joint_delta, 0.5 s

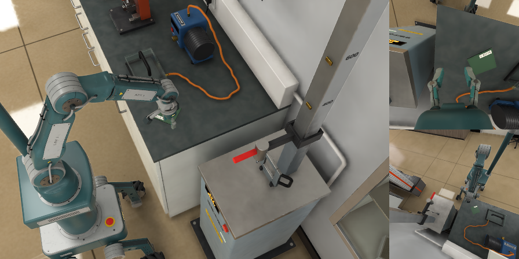R joints -10 22 106 0 51 -11, 490 82 134, 0 -1 -100, -37 93 0, 40. Base. Camera 334 -702 1439, 16 48 -86, 95 -32 0

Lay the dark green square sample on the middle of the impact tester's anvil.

R399624385503490424500
